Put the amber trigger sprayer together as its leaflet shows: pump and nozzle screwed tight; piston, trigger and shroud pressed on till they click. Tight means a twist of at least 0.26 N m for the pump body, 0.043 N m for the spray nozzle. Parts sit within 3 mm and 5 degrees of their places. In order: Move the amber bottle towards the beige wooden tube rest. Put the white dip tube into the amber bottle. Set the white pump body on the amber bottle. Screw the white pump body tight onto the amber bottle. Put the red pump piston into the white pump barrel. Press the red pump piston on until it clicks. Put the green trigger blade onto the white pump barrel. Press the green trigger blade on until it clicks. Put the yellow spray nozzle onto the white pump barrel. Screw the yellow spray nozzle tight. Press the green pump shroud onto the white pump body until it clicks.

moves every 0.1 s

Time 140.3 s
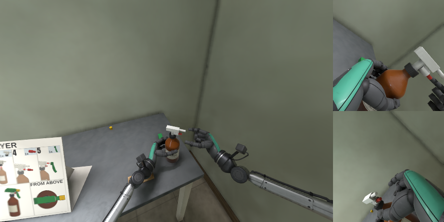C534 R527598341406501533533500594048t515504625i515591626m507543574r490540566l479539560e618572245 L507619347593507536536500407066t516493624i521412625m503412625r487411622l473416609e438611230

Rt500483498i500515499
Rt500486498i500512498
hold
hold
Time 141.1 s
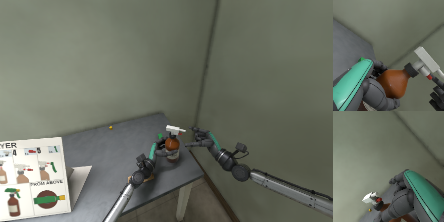C534 R527597341405507531530493595063t515492624i515595627m507543574r490540566l479539560e618571245 L507619347593507536536500407066t516493624i521412625m503412625r487411622l473416609e438611230

R503491503511494481500t500502501i500503499
R502488503513493477500t500506501i501500500m500500498r500500498l500500498
R500487502515492476500t500502500i500504499m500500501r499500500l500499500
R498486500516491476500t500502500i500502499m499500500r500500499
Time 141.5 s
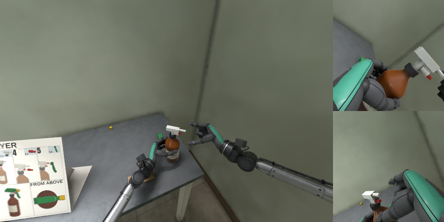C534 R528594342408532525514467593058t515496625i515595627m507543574r490540565l478539559e620566246 L507619347593507536536500407066t516493624i521412625m503412625r487411622l473416609e438611230

R495486498515491476500t500499499i499506498m500500501r500500501
R493485497515492475500t500501500l501500500
R492485496516492475500t500506501i500501500m500500498r500501499l501501498
R490486494517492476500t500499500i500505499m500501500r500500501l500501500
